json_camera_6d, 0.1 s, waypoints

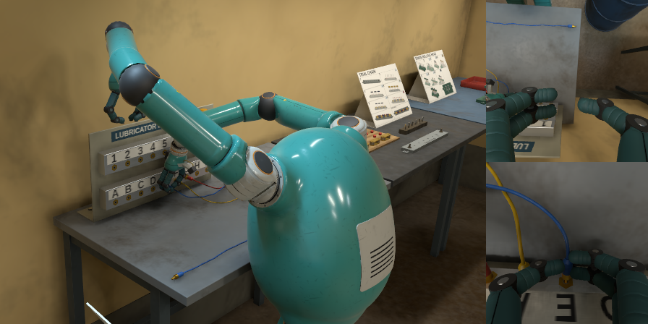R -249 94 1952, -23 86 46, -55 28 -79, 4, tips 0 -11 130, 12 10 130, -12 10 131. L -314 -108 1554, 5 96 27, -66 23 -72, 24, tips 0 22 129, 12 -20 130, -12 -20 130. Base. Camera 861, 5 -93 -36
{"right": {"position": [-0.249, 0.094, 1.952], "rotation": [0.805, 0.436, -0.403, -0.546, 0.278, -0.790], "gripper": 0.004, "thumb": [0.000, -0.011, 0.130], "index": [0.012, 0.010, 0.130], "middle": [-0.012, 0.010, 0.131]}, "left": {"position": [-0.314, -0.108, 1.554], "rotation": [0.751, 0.146, -0.644, -0.659, 0.233, -0.715], "gripper": 0.024, "thumb": [0.000, 0.022, 0.129], "index": [0.012, -0.020, 0.130], "middle": [-0.012, -0.020, 0.130]}, "base": [0.000, 0.000, 0.000]}

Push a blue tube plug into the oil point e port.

{"right": {"position": [-0.254, 0.091, 1.956], "rotation": [0.802, 0.440, -0.403, -0.549, 0.278, -0.789], "gripper": 0.000, "thumb": [0.000, 0.003, 0.120], "index": [0.012, 0.001, 0.125], "middle": [-0.012, -0.005, 0.123]}, "left": {"position": [-0.315, -0.108, 1.554], "rotation": [0.751, 0.144, -0.644, -0.659, 0.229, -0.717], "gripper": 0.024, "thumb": [0.000, 0.022, 0.129], "index": [0.012, -0.020, 0.130], "middle": [-0.012, -0.020, 0.130]}, "base": [0.000, 0.000, 0.000]}
